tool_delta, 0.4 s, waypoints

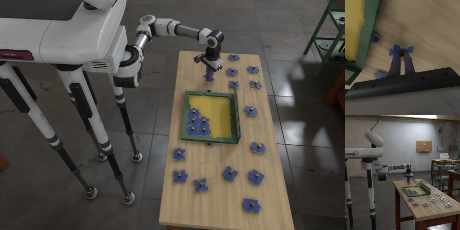R 191 871 959, 1 100 1, -59 0 81, 11. Base. Camera 916, 0 78 62, 100 0 0

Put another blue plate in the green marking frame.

R600448496500501420489 B500500500
